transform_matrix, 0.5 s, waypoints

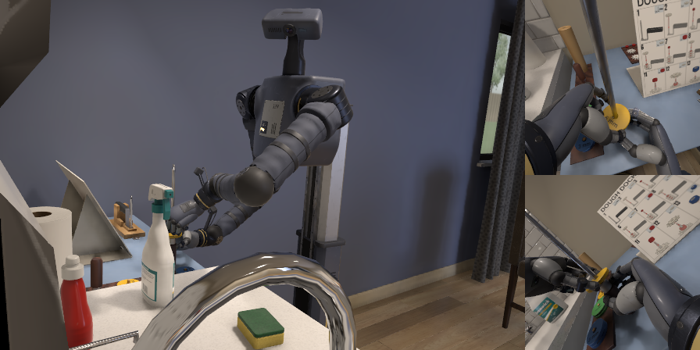R 397 -89 71, 52 85 -3, 85 -51 16, 22, tips 15 28 124, 21 65 126, 6 66 126, -11 63 122, -28 61 109. L 402 -81 113, 8 -47 -88, -98 -18 0, 38, tips 16 -10 124, 16 -80 125, 6 -45 63, -10 -43 56, -22 -42 51. Base. Camera 788 1162 535, -48 -86 -17, -88 48 7
right matrix: -0.119 0.847 0.518 0.397 0.106 -0.508 0.855 -0.089 0.987 0.157 -0.030 0.071; gripper: 0.022; thumb: 0.015 0.028 0.124; index: 0.021 0.065 0.126; middle: 0.006 0.066 0.126; ring: -0.011 0.063 0.122; little: -0.028 0.061 0.109
left matrix: 0.163 -0.983 0.085 0.402 -0.864 -0.183 -0.468 -0.081 0.476 0.003 -0.879 0.113; gripper: 0.038; thumb: 0.016 -0.010 0.124; index: 0.016 -0.080 0.125; middle: 0.006 -0.045 0.063; ring: -0.010 -0.043 0.056; little: -0.022 -0.042 0.051
base: 0.000 0.000 0.000

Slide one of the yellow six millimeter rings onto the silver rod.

right matrix: -0.115 0.848 0.518 0.396 0.113 -0.507 0.855 -0.089 0.987 0.156 -0.038 0.065; gripper: 0.006; thumb: 0.014 0.058 0.112; index: 0.020 0.046 0.119; middle: 0.006 0.059 0.124; ring: -0.011 0.059 0.120
left matrix: 0.163 -0.983 0.086 0.402 -0.860 -0.184 -0.476 -0.081 0.484 0.004 -0.875 0.105; gripper: 0.042; thumb: 0.015 -0.006 0.124; index: 0.015 -0.084 0.125; ring: -0.010 -0.044 0.055; little: -0.021 -0.041 0.051
base: 0.000 0.000 -0.001
